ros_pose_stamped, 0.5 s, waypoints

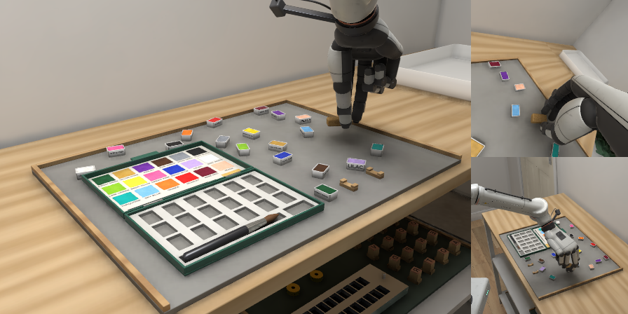R 587 103 61, 1 -4 -100, 79 -61 3, 12, tips 21 49 176, 34 85 178, 9 81 177, -14 58 85, -30 57 77. Base. Camera -175 458 339, 90 -17 -41, -19 -98 -1
pose: {position: {x: 0.5872, y: 0.1033, z: 0.0607}, orientation: {x: 0.897, y: 0.443, z: -0.005, w: 0.017}}
gripper: {position: 0.0123}
thumb: {thumb_x: 0.0212, thumb_y: 0.0494, thumb_z: 0.1764}
index: {index_x: 0.0342, index_y: 0.0850, index_z: 0.1782}
middle: {middle_x: 0.0090, middle_y: 0.0811, middle_z: 0.1770}
ring: {ring_x: -0.0136, ring_y: 0.0576, ring_z: 0.0853}
little: {little_x: -0.0304, little_y: 0.0571, little_z: 0.0766}
base: {forward: 0.0000, left: 0.0000, turn_left: 0.000}

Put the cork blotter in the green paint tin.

pose: {position: {x: 0.4736, y: 0.1801, z: 0.0777}, orientation: {x: 0.799, y: 0.594, z: -0.050, w: 0.076}}
gripper: {position: 0.0000}
thumb: {thumb_x: 0.0222, thumb_y: 0.0535, thumb_z: 0.1747}
index: {index_x: 0.0337, index_y: 0.0819, index_z: 0.1773}
middle: {middle_x: 0.0084, middle_y: 0.0804, middle_z: 0.1765}
ring: {ring_x: -0.0146, ring_y: 0.0596, ring_z: 0.0833}
little: {little_x: -0.0298, little_y: 0.0570, little_z: 0.0763}
